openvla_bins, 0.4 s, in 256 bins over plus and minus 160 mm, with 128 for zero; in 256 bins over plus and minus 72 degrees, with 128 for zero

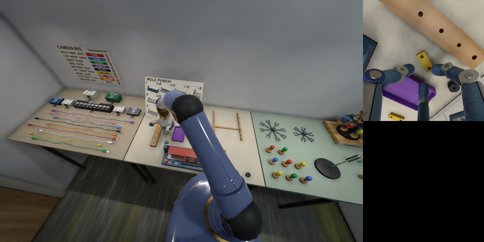R -101 62 884, 0 61 79, 9 -79 61, 31, tips 0 -25 145, 20 12 145, -19 11 145. Base. Camera 790, 0 -62 -79

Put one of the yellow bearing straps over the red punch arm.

128 138 141 127 128 128 71 128 128 128 129 128 128 126 129 128 128 128 128
